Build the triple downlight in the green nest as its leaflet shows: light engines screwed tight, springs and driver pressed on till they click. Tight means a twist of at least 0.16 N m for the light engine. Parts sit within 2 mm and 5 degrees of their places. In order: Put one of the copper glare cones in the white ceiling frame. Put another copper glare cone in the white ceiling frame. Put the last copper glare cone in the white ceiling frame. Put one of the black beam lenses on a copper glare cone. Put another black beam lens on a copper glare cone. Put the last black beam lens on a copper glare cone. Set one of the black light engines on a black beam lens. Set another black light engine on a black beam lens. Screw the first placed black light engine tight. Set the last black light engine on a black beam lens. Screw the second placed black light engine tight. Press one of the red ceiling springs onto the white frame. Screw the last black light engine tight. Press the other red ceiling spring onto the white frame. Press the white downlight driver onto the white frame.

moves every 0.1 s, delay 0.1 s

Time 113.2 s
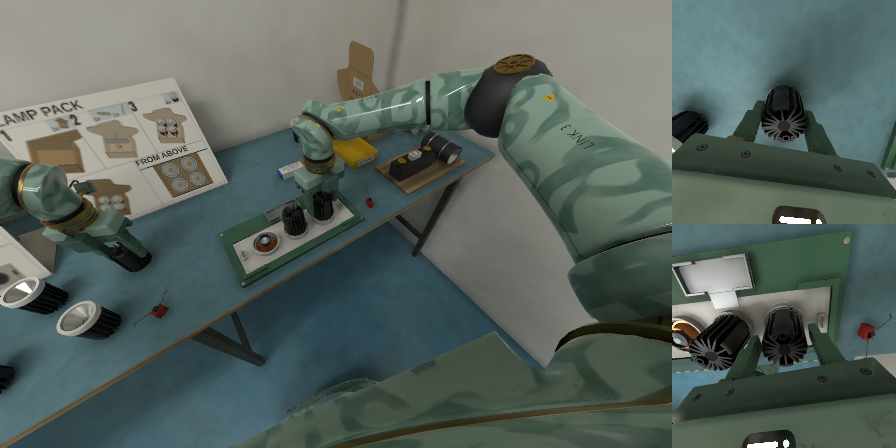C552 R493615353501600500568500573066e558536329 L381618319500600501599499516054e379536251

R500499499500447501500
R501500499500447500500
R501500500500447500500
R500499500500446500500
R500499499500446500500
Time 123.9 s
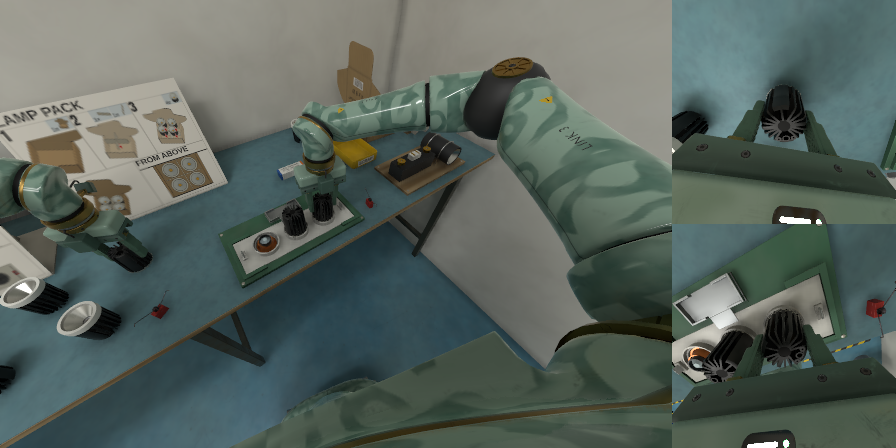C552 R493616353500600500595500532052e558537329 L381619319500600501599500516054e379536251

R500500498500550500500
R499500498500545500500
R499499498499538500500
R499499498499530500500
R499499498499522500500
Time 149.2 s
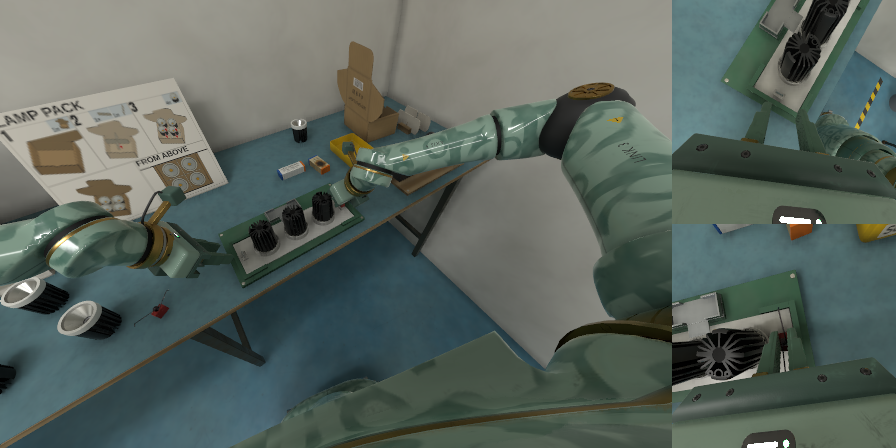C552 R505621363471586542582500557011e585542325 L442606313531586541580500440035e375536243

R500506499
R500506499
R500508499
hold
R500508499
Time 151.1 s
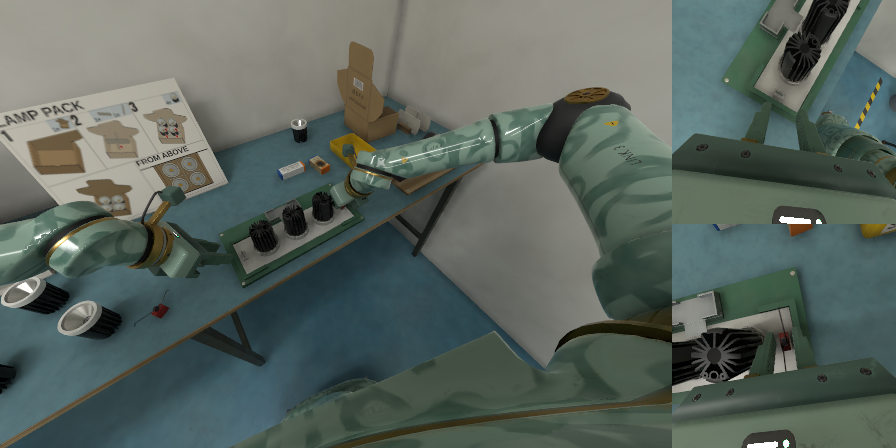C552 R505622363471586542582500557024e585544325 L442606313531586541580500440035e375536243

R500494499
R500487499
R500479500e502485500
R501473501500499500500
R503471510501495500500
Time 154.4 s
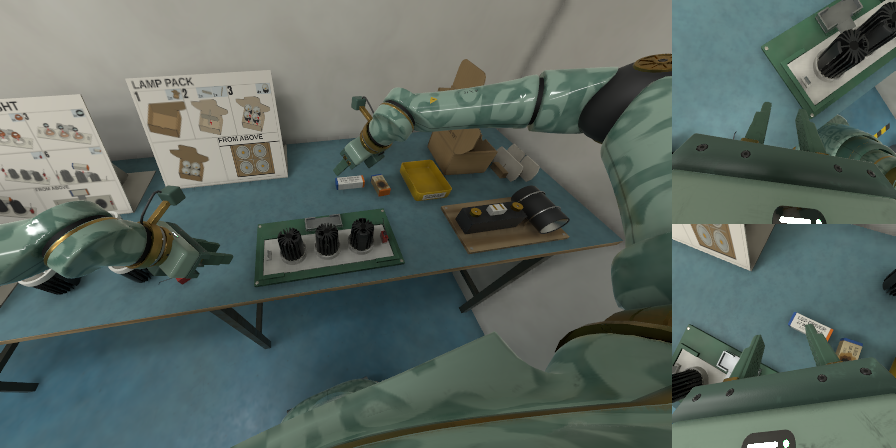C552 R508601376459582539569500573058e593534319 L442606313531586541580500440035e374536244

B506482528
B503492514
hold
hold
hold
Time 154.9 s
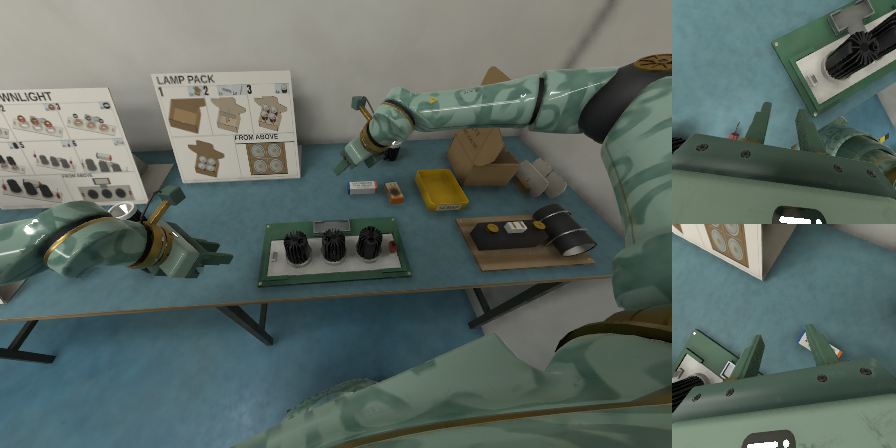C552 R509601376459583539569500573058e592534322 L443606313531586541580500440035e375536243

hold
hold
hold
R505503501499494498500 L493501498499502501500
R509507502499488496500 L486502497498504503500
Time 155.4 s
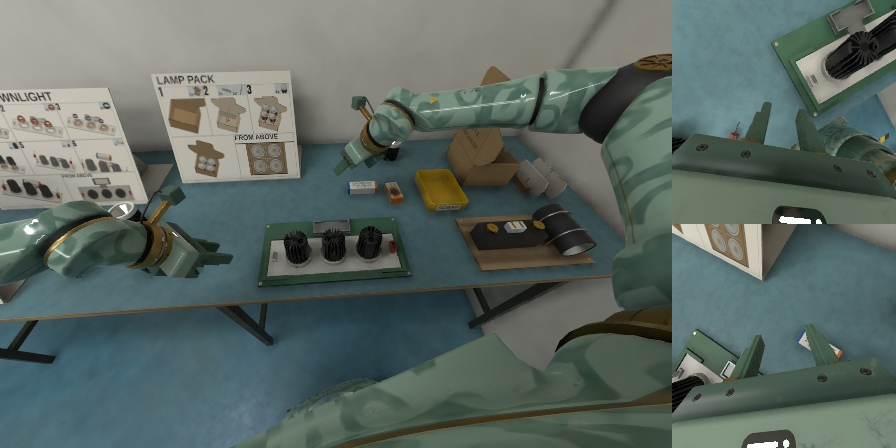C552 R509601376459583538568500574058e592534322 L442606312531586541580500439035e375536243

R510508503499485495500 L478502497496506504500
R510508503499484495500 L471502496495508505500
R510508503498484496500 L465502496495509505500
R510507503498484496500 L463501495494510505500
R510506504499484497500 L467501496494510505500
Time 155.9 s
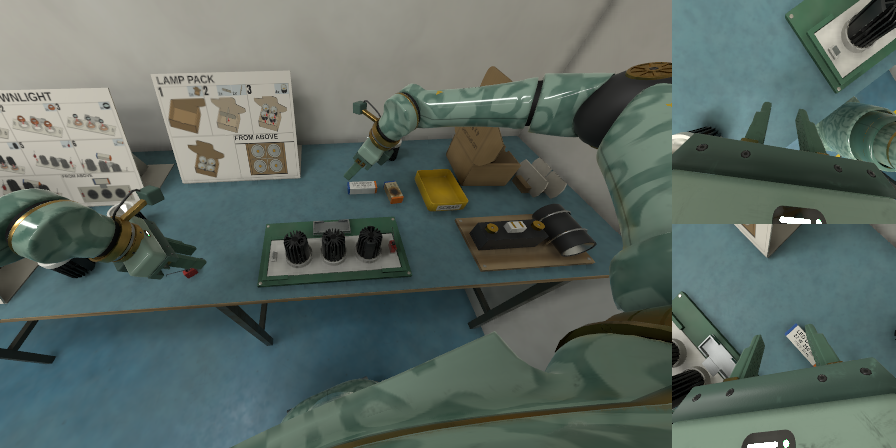C552 R514606378457587523544498590058e592536322 L427607311529591530570501429035e373534238

R510507504499483498500 L472503497495509504500
R512508505499483498500 L480505497496507504500
R514509505499484498500 L487506498496506503500
R516510505499484499500
R516511504499484500500
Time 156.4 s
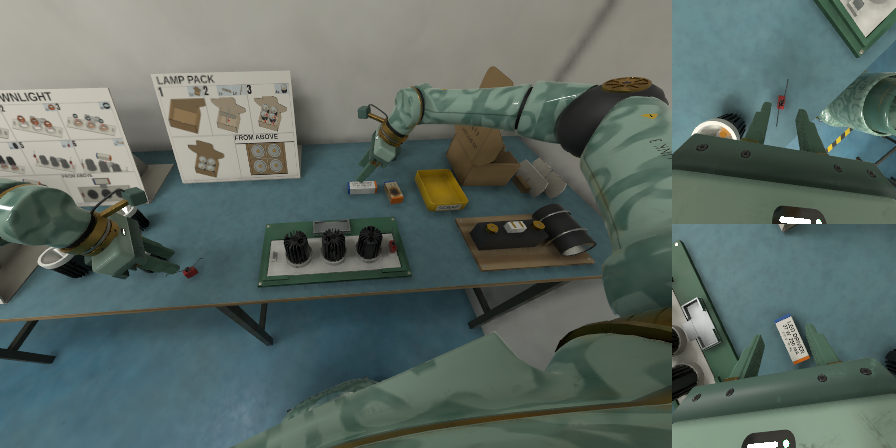C552 R521610381456589507514499599058e590540323 L415610309526595518559499420035e373533237

R513511503499485501500 L500499499
R510510502500488501500
R505506500500493500500
hold
hold
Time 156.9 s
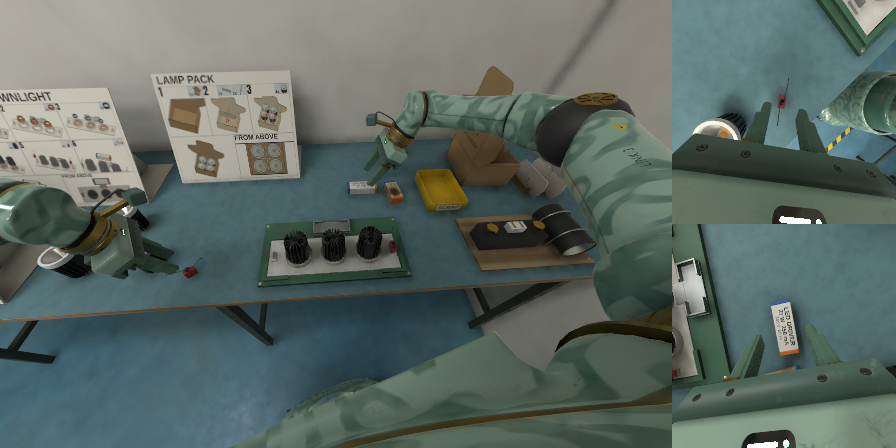C552 R526615382454589496493501600058e587545324 L415610309526595518559499420035e373533237

hold
R501500500
hold
L501500500
hold
L500500500
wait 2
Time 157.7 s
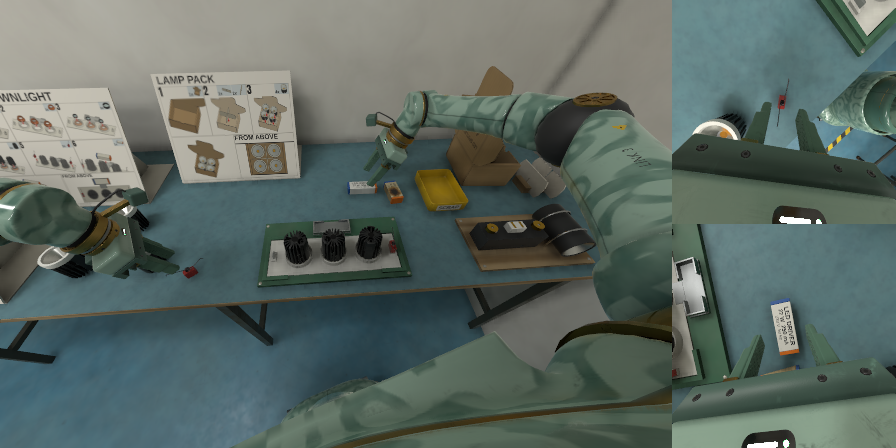C552 R526616382455589496493500600058e587545324 L415610310526595518559499420035e373533237

R496504499 L504506502501498501500
R492510498500501500500 L506513504501497502500
R490514498500502499500 L505519504501498501500
R490516499 L503522502e503507508
R492515499500501500500 L502522500
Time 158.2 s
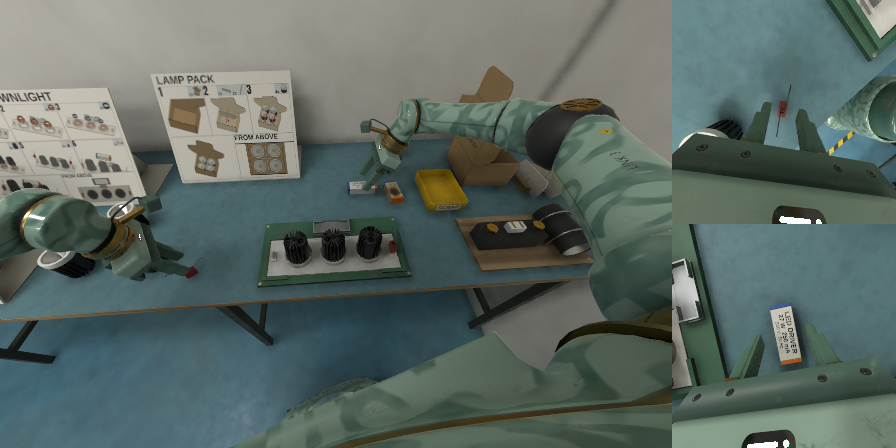C552 R523620381455589497494501600058e584547324 L417616311524595520562501421035e374535240

R495514499 L502519501
R498511500 L502514500
R499507499 L501509500
R499502499 L500505500
hold
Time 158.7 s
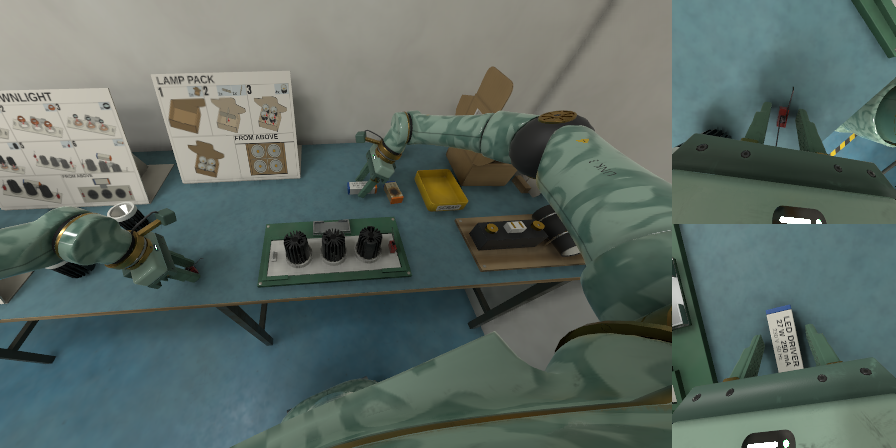C552 R521627381455589497495501600058e581551325 L418625312524595520562501421035e375539243

hold
R500500500500500500460 L500499499500500500465
hold
hold
hold
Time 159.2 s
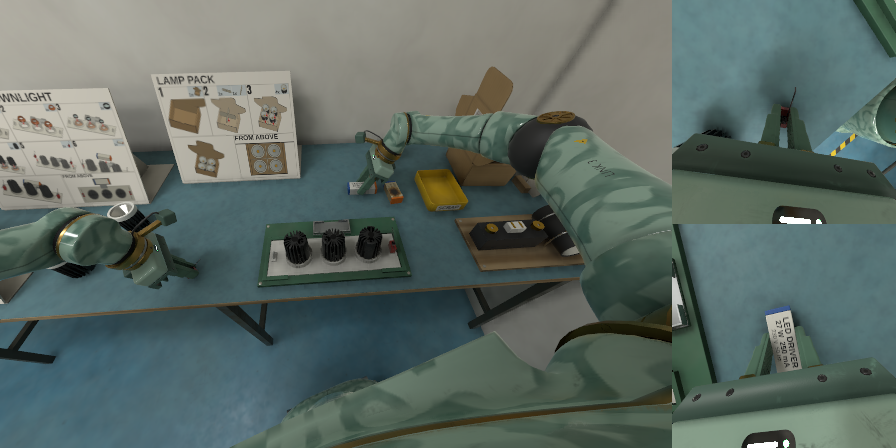C552 R521627381455589497495501600032e581552325 L418625312524595520562501421011e375540243

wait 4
R500498500
hold
hold
hold
R500495499 L501493500500499500500
R500491498 L503486501499496500500
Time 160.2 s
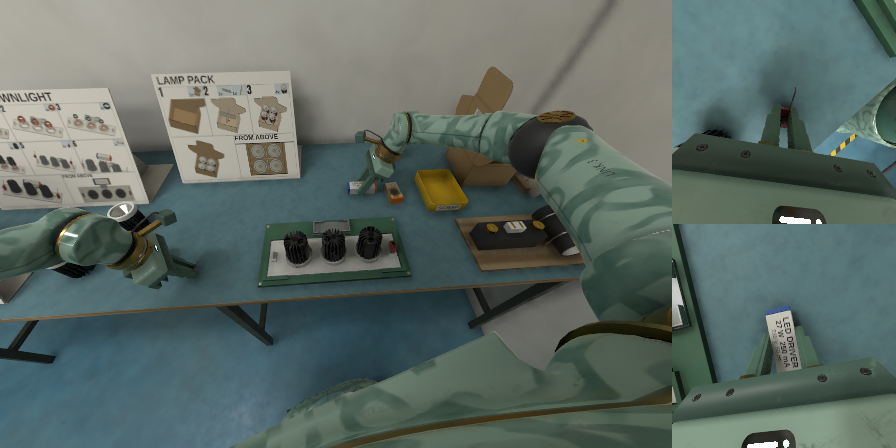C552 R521627381455589497495501600031e581551325 L418625312524595520562501422011e375540243

R498488492 L512485503499490501500
R495486485 L522488506498485501500
R492486478500499500500 L528489509499482501500
R488486472 L530490509499481501500
R485484469 L529491509499481501500
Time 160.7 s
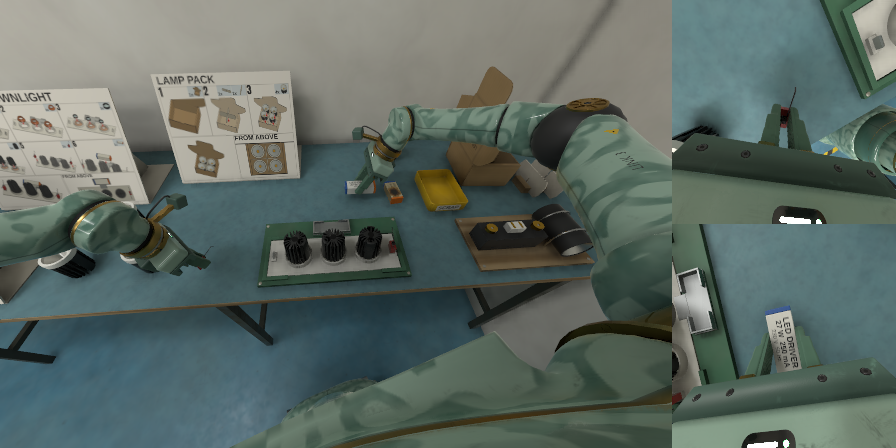C552 R518620374455589497495500600031e586547324 L428618315518596523579500439011e378536248

R482482468500499500500e508484498 L529492510500481501500
R482485467e505485499 L530492509501481501500e518494524
R482490466499499500500 L532492507501481500500e521494525
R483495466 L535493506501481500500
R485501467 L538496505501481500500
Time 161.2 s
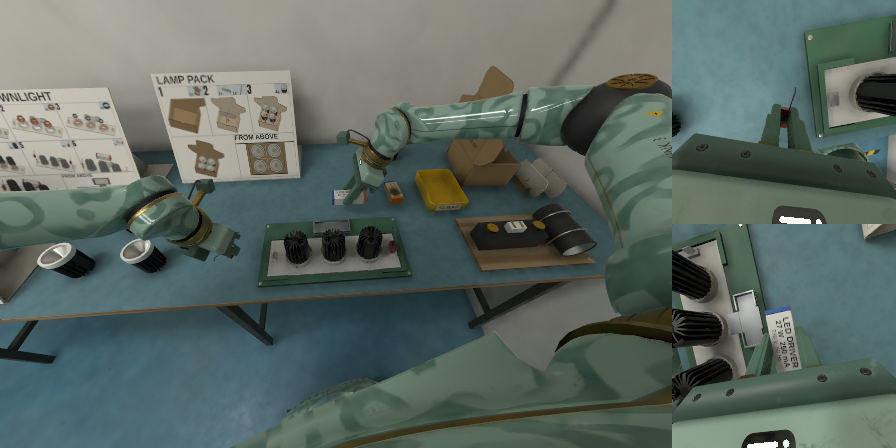C552 R508613356455589497493500600031e591539322 L445614320507596527596501472011e387533262

R488505471500499500500 L539499504502482500500
R491506477 L538501503502483499500
R493507483 L530504501502485499500
R496507489 L520505500502488499500
R498503495 L510503499501493500500
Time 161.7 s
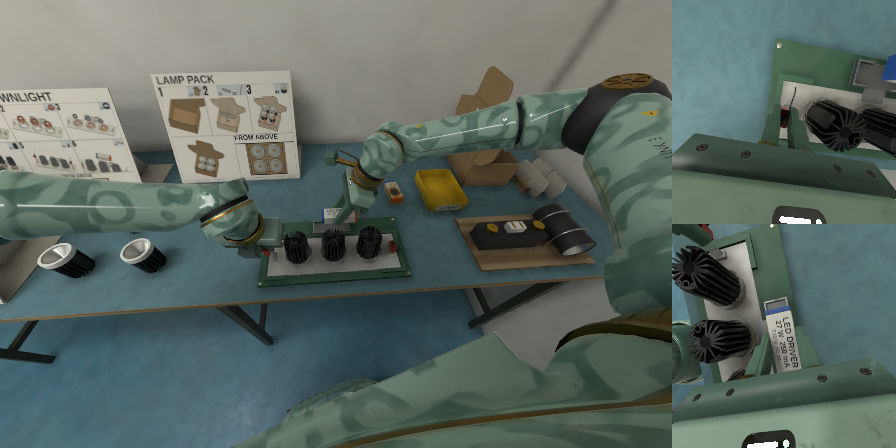C552 R502616343455589496493500600031e590539323 L464615321499595531600500503011e402535275

R499500498
L500500500
hold
hold
L499503499500500499500
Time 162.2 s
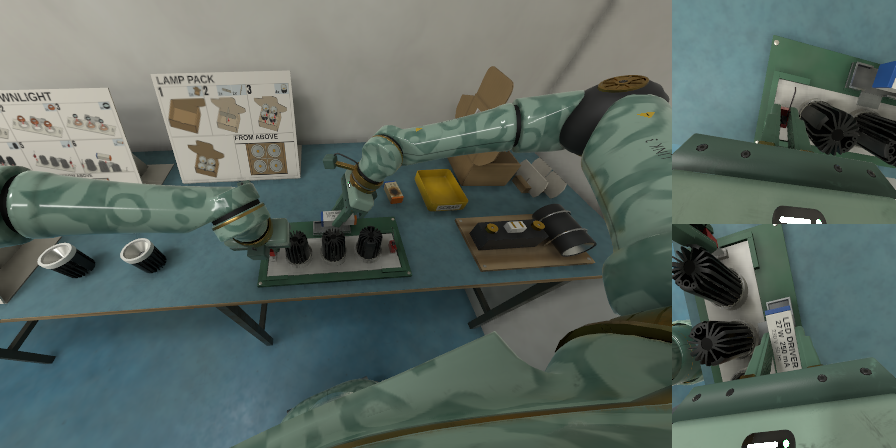C552 R502617343455589496493500600031e590540323 L465615321497595531600500507011e405536277

L498506499
L498507499
L499505499
L500504499
L501504499
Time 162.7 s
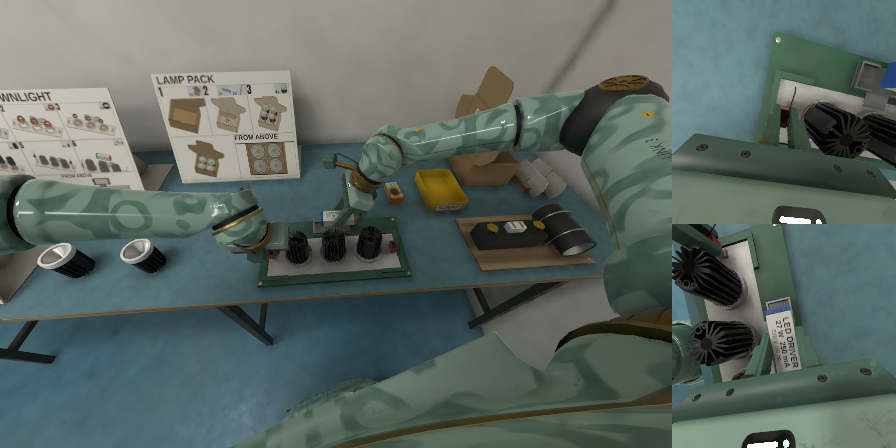C552 R502617343455589496493500600031e590540323 L465618321498595531600499508011e404539277

hold
hold
hold
L500502499
L500504499
L500505499
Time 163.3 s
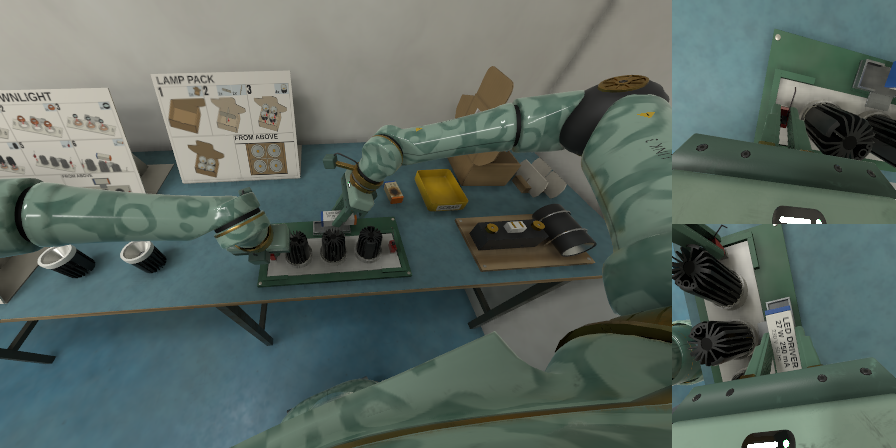C552 R502617343455589496493500600031e590540323 L465620321498595531600499507011e405540277

L500505499
L500508499
L500510499
hold
hold
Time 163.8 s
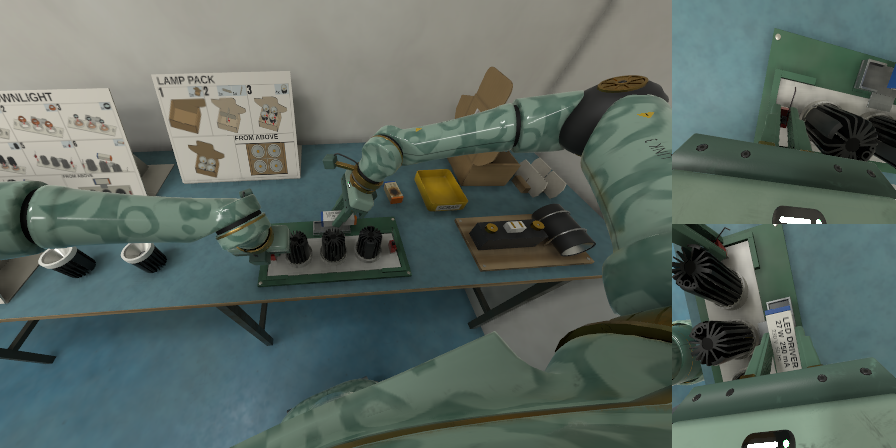C552 R502617343455589496493500600031e590540323 L465621322498595532600500507011e405541277

L500503499
L500499499
L500498499
hold
hold
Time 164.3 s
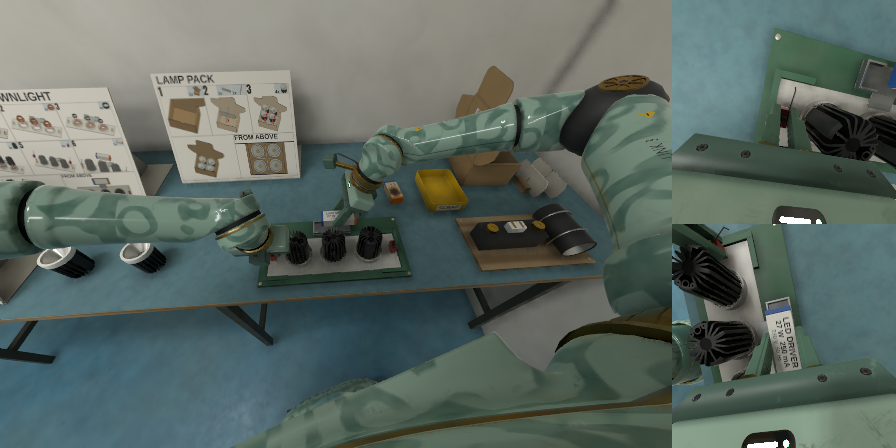C552 R502617342455589496493500600031e590540323 L465620321498595532600499507011e405540277

hold
hold
L500499499499500500513
hold
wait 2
L500499500
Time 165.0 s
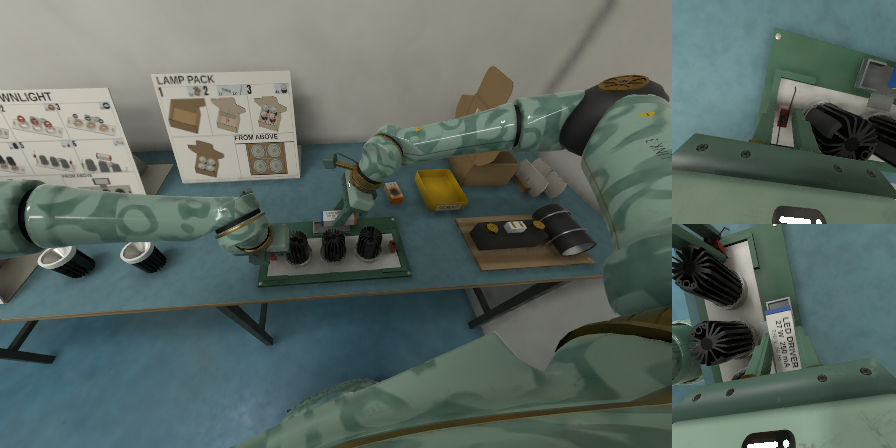C552 R502617343455589496493500600031e590540323 L465620321498595531600499507024e405540277

L500492500
L500484499
L498474498501500500500e495480496
L492467498502499500500e491475492
L475472493503499500500
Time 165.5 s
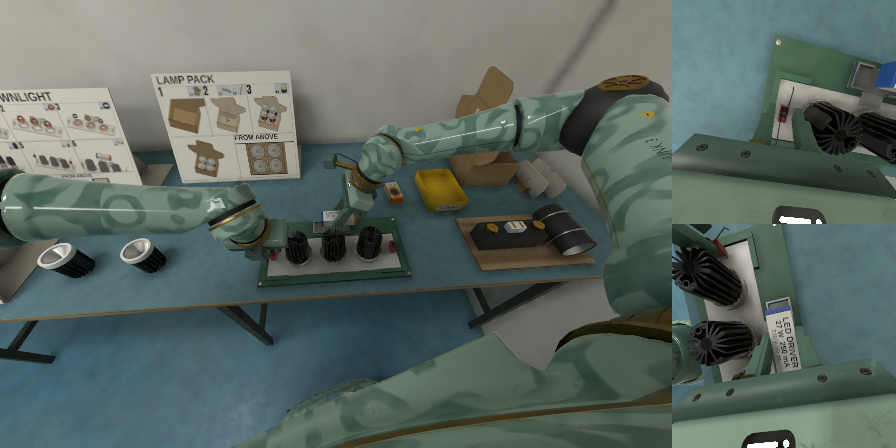C552 R502617342455589496492500600031e590540323 L464614321498595532600499507024e404535276

L458482488505498501500
L449488486507498501500
L449489487508498501500
L454489488509497502500
L460489490508497502500e473496461
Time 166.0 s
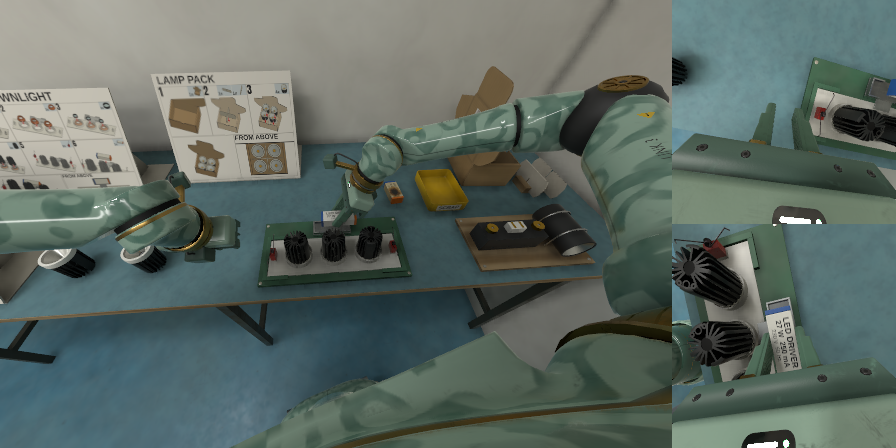C552 R502617343455589496493500600031e590540323 L443603316496591542599499510024e386529259

L470493492506498501500e481498469
L480496494504499501500e489500479
L490498496
L497499498
hold
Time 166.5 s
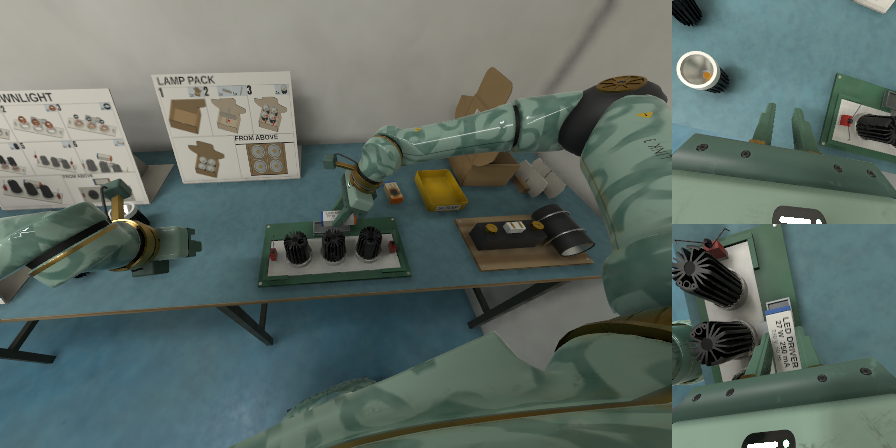C552 R502617343455589496492500600031e590540323 L428600312493586551599500514024e376529244

hold
R496500499
R491502498
R489506498
R490508499500500501500
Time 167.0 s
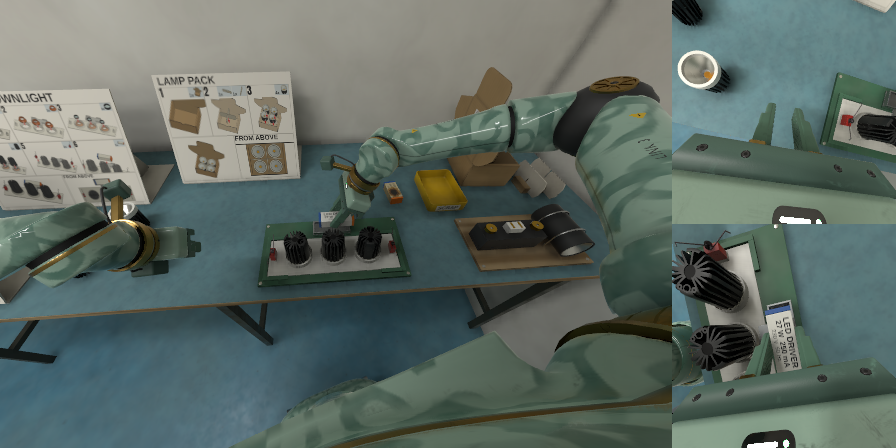C552 R500618343455589496493501600031e588541324 L428600312493586551599500514024e376529244

R495507499
R499505500
R500505500
R500505499
R500505499
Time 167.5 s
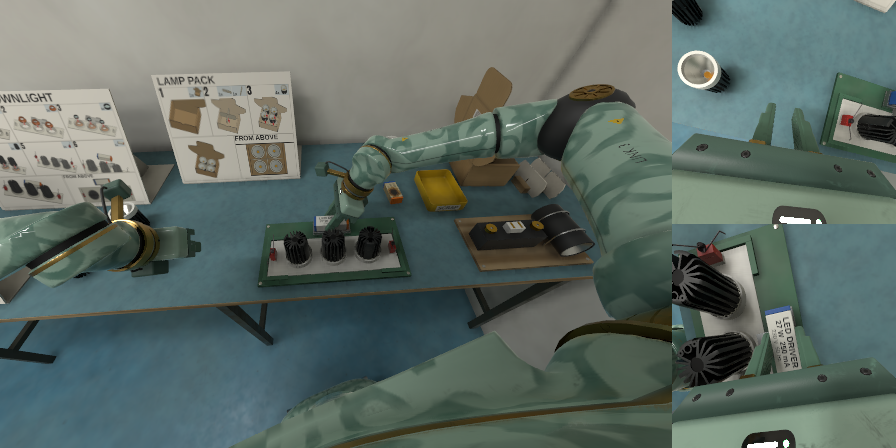C552 R497622342455589496492501600031e585543325 L428600312493586551599500514024e376529244

R500507500
R500508500
R500509500
hold
hold
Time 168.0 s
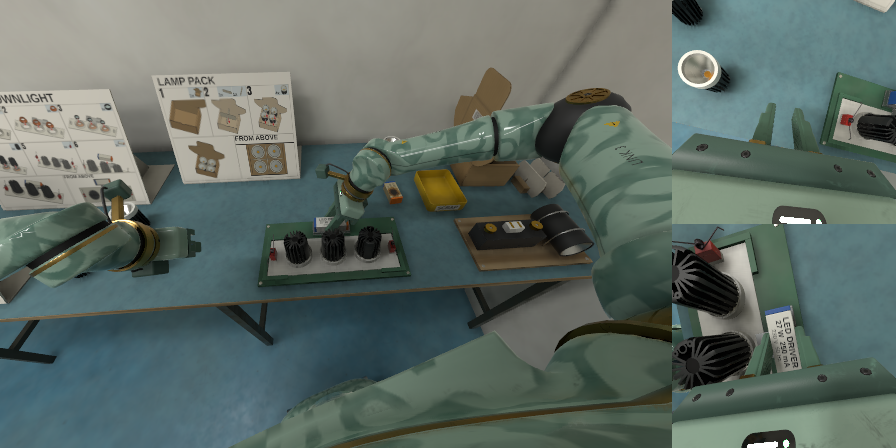C552 R497623343454589496492500600031e585544325 L428600312493586551599500514024e376529245

hold
R500501500
R500498500
R500497500
hold
hold
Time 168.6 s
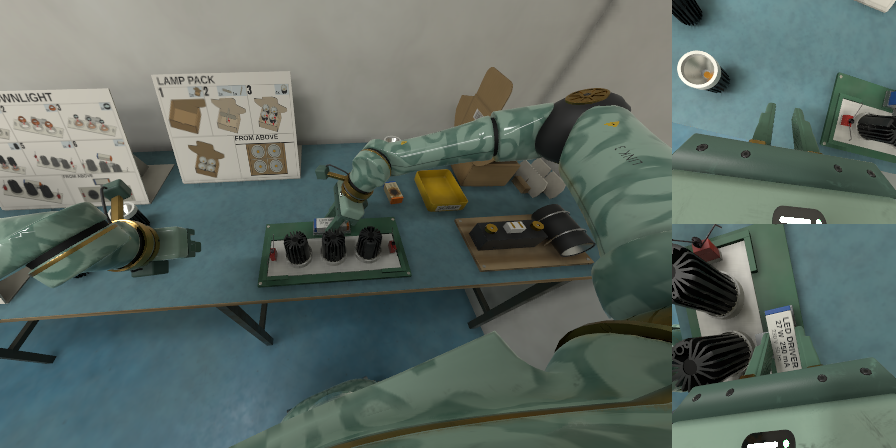C552 R497623342455589496492501600031e585544324 L428600312493586551599500514024e376529244

R500498500
R500499500500500500513
hold
R501500499
hold
R500500499
R500494499
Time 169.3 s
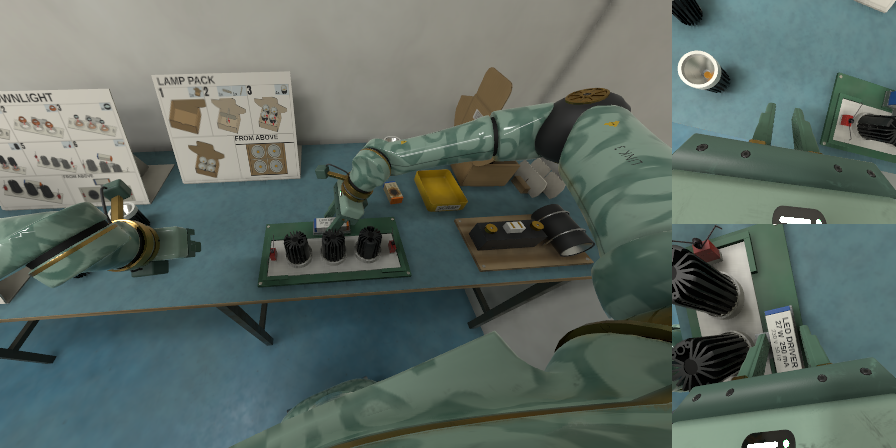C552 R497623342455589496492500600044e585544325 L428600312493586551599500514024e376529244

R500487500500501500500
R500479503500503500500
R500473508501506500500
R499469518501511501500
R497468528501515502500
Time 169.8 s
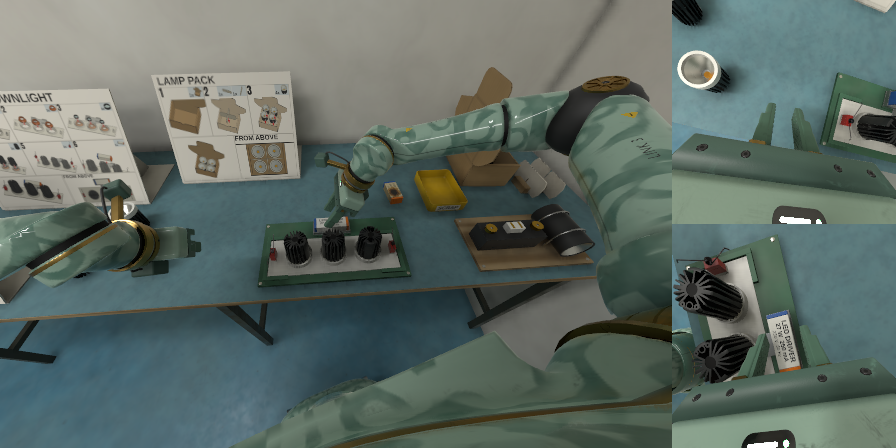C552 R497615344454589499497500600044e587540324 L428600312493586551599500514024e376529244

R496467533501516503500
R495467534501516504500
R496468533502516504500e495486501
R497470532502515504500e494485501
R498473530501514505500e497491500
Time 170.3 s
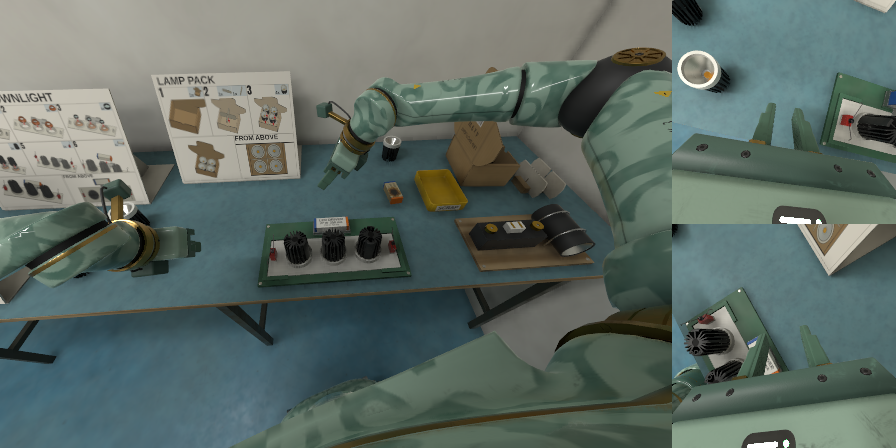C552 R495597362451586515527499596044e586532324 L428600312493586551599500514024e376528244

R499477527501513505500
R500483521501510504500
R500488514501506503500
R500494507501503501500
hold
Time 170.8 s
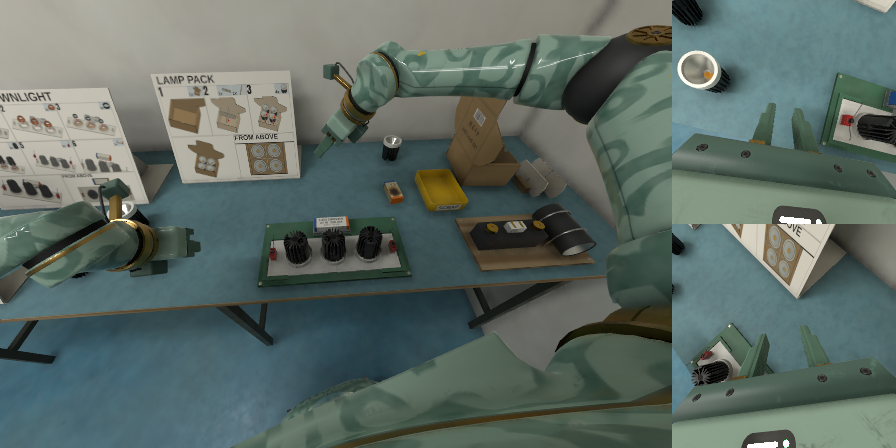C552 R494586375449582526546500589044e584529324 L428600312493586551599500514024e376528244

hold
hold
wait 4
R501499500
hold
hold
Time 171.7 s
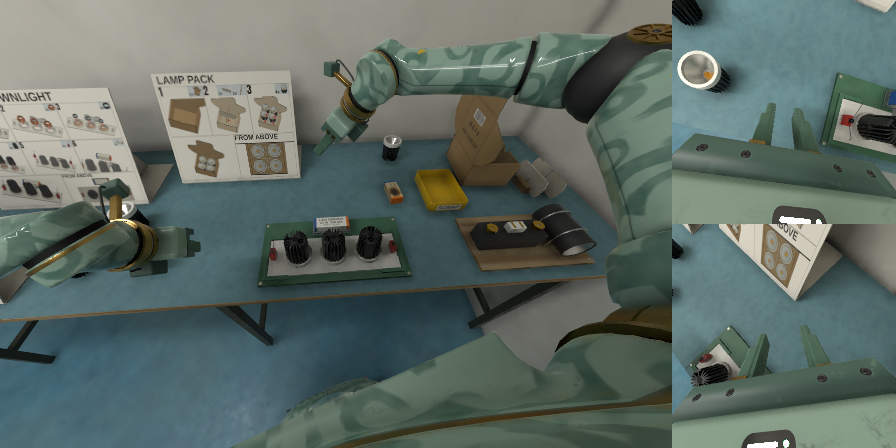C552 R494585375450582527547500588044e584529324 L428600312493586551599500514024e376528244

hold
hold
hold
hold
hold
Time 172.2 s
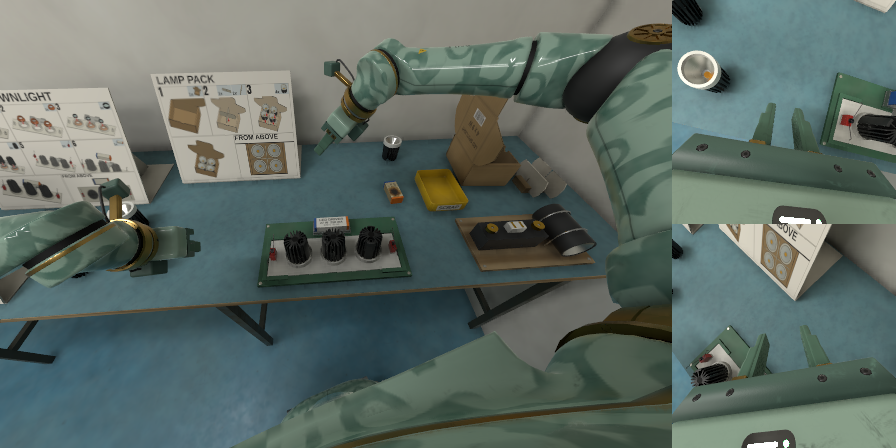C552 R494585375449582527547500588044e584529324 L428600312493586551599500514024e376528244

done
